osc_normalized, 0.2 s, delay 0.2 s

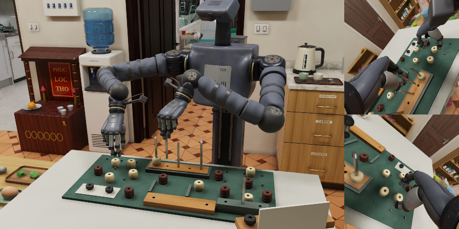R 572 -226 84, -1 7 -100, 98 22 0, 49, tips 14 15 125, 23 79 125, 6 78 125, -10 40 66, -22 40 59. L 525 -53 152, 8 -3 -100, -94 32 -8, 0, tips 15 -37 124, 16 -55 125, 7 -45 63, -10 -43 56, -22 -41 51. Base. Camera 1493 432 630, -85 -40 -35, -43 90 -2

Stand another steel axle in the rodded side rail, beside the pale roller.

[0.001, -0.013, -0.023, -0.013, -0.007, -0.009, -0.02, 0.000, 0.000, 0.000, 0.000, 0.000, 0.000, 0.000, 0.000, 0.000, 0.000, 0.000, 0.000, 0.007, -0.007, 0.008, 0.000, 0.000, 0.000, 0.000, 0.000, 0.000, 0.99, 0.000, 0.000, 0.000, 0.000, 0.000, 0.000, 0.000, 0.000, 0.000, 0.000, 0.000, 0.000, 0.000, 0.000, 0.000, 0.000, 0.000, 0.000]
